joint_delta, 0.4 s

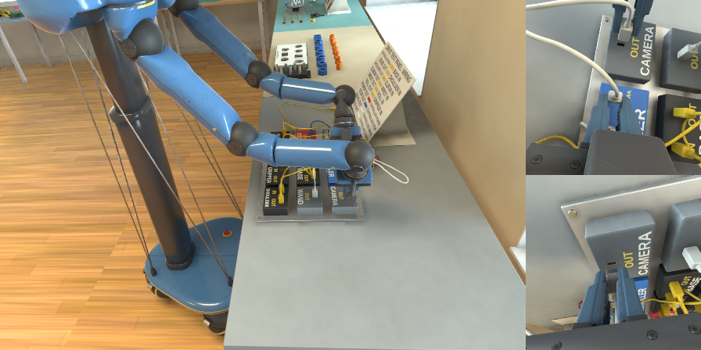R joints 17 38 58 29 -104 -102, 624 -274 80, -1 50 -87, -100 -1 1, 15. L joints -24 44 46 33 -76 -70, 624 -155 82, 0 -58 -81, -100 -1 0, 15. Torso joints 697. Base. Camera 496 -1159 807, -12 79 -60, 99 8 -9

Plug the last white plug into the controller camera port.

R499506456496534482485 L499510445506540480485 B500500500
